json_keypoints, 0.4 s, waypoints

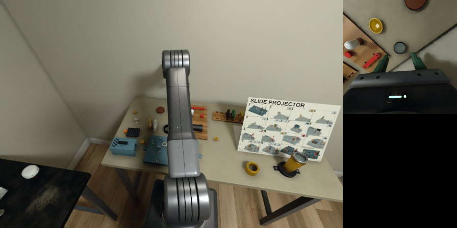R 763 99 84, -1 -1 -100, 57 82 -1, 64. Base. Camera -86 15 751, 70 12 -71, 17 -99 0
{"arm": {"points": [764.4, 99.8, 204.5, 739.2, 64.5, 84.9, 787.5, 133.4, 84.0]}, "base": [0.0, 0.0, 0.000]}

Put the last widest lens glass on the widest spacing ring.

{"arm": {"points": [762.5, 99.0, 136.0, 737.8, 64.0, 16.3, 786.2, 133.0, 15.8]}, "base": [0.0, -0.1, 0.000]}
